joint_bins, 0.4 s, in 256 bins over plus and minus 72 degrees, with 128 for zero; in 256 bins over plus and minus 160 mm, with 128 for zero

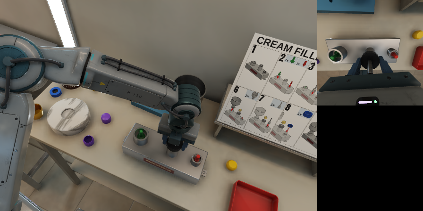R joints -29 53 -72 104 55 68 106, 533 -159 133, 0 0 -100, 20 -98 0, 52. Torso joints 548. Camera 219 -242 765, 53 26 -81, 51 -86 6

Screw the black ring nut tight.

125 138 117 128 138 137 199 98 128
